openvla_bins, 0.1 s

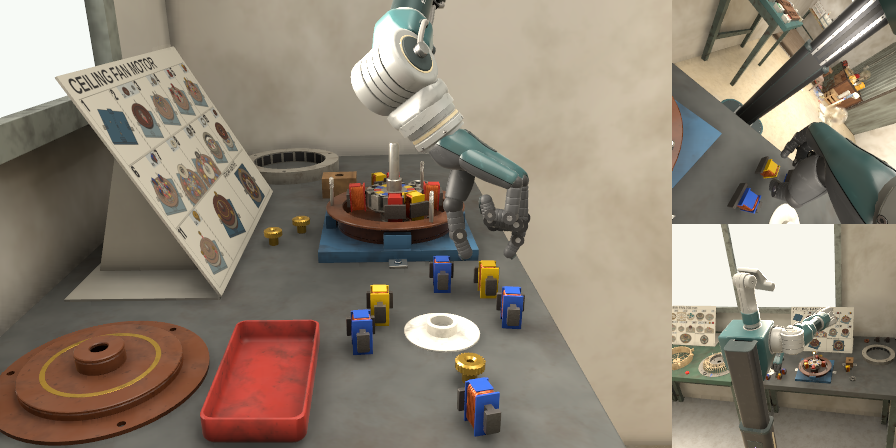R 173 26 707, 3 98 18, 100 -1 -9, 21, tips 15 22 124, 15 72 125, 6 44 74, -10 40 66, -22 39 59. Base. Camera 332, -4 -94 -34

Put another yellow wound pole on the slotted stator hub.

129 132 129 128 127 128 44 128 130 128 128 126 128 128 128 128 128 128 128 128 128 128 128 128 128
